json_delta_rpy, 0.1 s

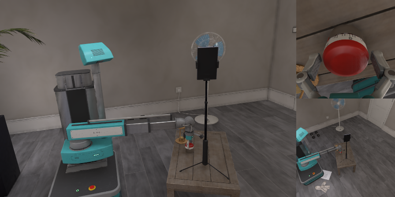R 162 778 445, 0 0 -100, 78 -62 0, 69. Camera 1517 244 1295, -94 17 -31, 20 98 -6

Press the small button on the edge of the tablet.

{"arm": {"position": {"x": 0.0, "y": 0.2, "z": 6.2}}}
